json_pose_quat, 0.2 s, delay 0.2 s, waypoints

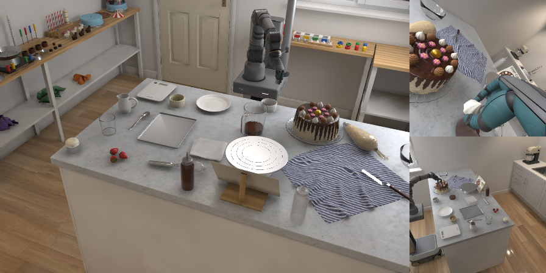R 488 241 247, 0 0 -100, 85 53 0, 14, tips 13 21 104, 12 57 105, 6 37 54. Base. Camera 2332 586 1162, -76 -31 -57, -38 92 1
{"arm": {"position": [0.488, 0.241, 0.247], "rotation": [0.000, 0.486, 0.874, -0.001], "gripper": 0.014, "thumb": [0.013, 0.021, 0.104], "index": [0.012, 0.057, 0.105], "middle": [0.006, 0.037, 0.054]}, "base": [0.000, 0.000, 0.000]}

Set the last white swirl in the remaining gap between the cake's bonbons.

{"arm": {"rotation": [0.002, 0.487, 0.874, 0.001], "gripper": 0.000, "thumb": [0.013, 0.028, 0.103], "index": [0.014, 0.049, 0.104]}, "base": [-0.010, 0.107, 0.002]}
